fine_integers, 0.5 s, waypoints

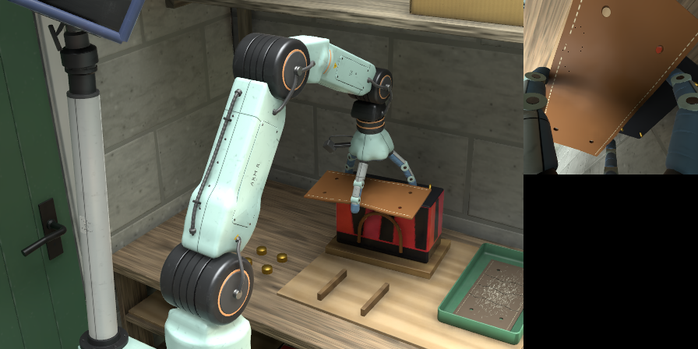R 532 -27 235, 8 0 -100, 99 8 8, 142, tips 0 -92 141, 76 44 142, -77 45 142. Base. Camera -788 -693 990, 73 53 -44, 57 -82 -5
53161,-2727,23496,20944,22590,820,14210,0,-9190,14092,7606,4415,14242,-7667,4499,14224,0,0,0

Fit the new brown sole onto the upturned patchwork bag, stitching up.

54449,-2598,23441,20969,22600,866,14210,0,-8810,14277,7494,4221,14336,-7437,4120,14379,-2,-1,0
